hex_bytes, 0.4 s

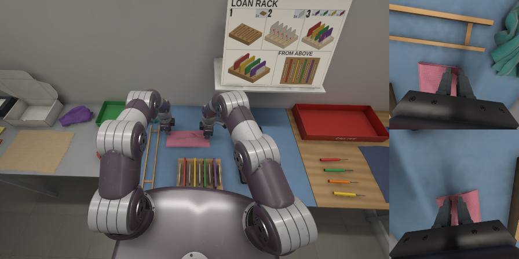R 72 844 502, 0 100 2, -4 2 -100, 19. L -152 846 530, 0 100 1, 4 -1 100, 17. Base. Head 5 57. Camera 1676, 0 84 54, 100 0 0

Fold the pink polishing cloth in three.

8077257F88F77F980296380385D800800800800ABD800800800800800
